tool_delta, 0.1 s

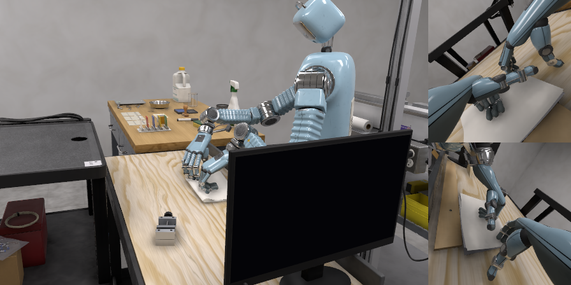R -39 535 1443, 12 99 9, -40 13 -91, 82, tips 16 40 127, 25 138 127, 6 138 127, -11 139 122, -28 141 106. L 8 553 1324, 22 97 11, 96 -23 17, 4, tips 118 -57 67, 22 -78 114, 5 -78 112, -11 -77 110, -34 -114 107. Camera 562, 1 27 96, 100 -3 0

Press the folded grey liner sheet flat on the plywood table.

R499501505501500500499t500500500i500500500m500500501r500500500l500501500 L499500504499500500499t500499500i500499500m500499502r500500500l500501500
